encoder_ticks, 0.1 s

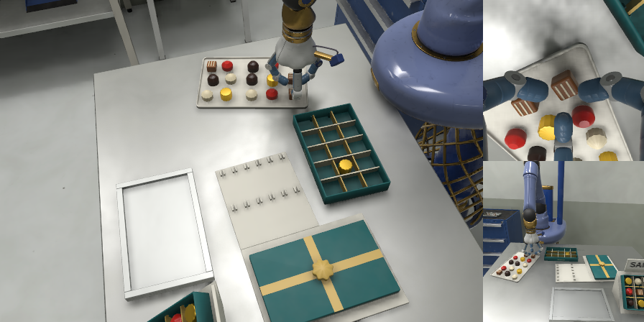R joints -3 24 5 126 -4 30 -14, 418 43 933, 0 0 -100, 91 42 0, 30, tips 0 -23 133, 20 11 132, -20 11 132. Torso joints 595. Camera 581 743 1657, -2 -58 -82, -99 12 -6
2016,2322,2101,3486,2005,2387,1885,30,0,-23,133,20,11,132,-20,11,132,595

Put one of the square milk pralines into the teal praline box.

2008,2340,2093,3491,1998,2362,1897,30,0,-23,133,19,11,132,-20,11,132,595
